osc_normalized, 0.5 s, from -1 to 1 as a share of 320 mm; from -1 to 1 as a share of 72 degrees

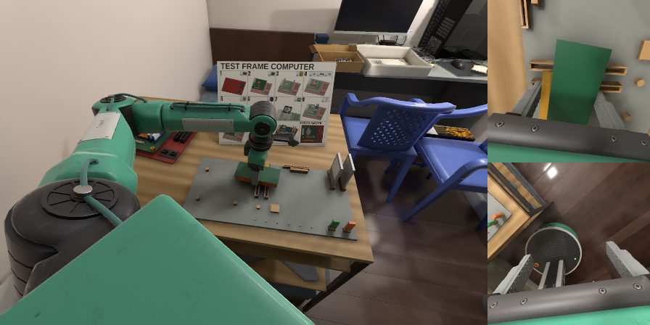R 441 -236 283, 0 0 -100, 0 -100 0, 110. L 490 305 42, 0 1 -100, -91 -42 0, 75. Base. Head 40 47. Camera 115 51 572, 52 44 -73, 64 -77 0

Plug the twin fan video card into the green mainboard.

[0.000, 0.000, 0.000, 0.000, 0.000, 0.000, -1.00, -0.001, 0.000, 0.000, -0.004, -0.003, 0.003, -0.19, 0.000, 0.000, 0.000, 0.000, 0.000]
